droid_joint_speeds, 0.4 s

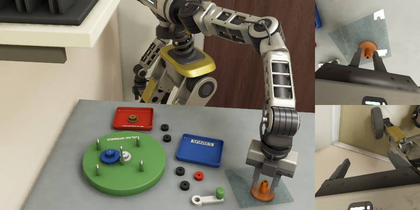R joints -42 9 -1 83 9 -41 0, 42 -271 459, 0 0 -100, 0 100 0, 110. L joints 55 105 -86 54 -64 71 -16, 149 749 872, 0 0 -100, -62 79 0, 34. Torso joints 377. Base. Camera 660 1136 1532, -37 -73 -58, -89 45 0

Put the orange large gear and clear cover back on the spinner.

[0.00, 0.00, 0.00, 0.00, 0.00, 0.00, 0.00, 0.00, 0.00, 0.01, 0.02, 0.01, -0.01, 0.01, 0.01, 1.00, 0.000, 0.000, 0.000, 0.000]
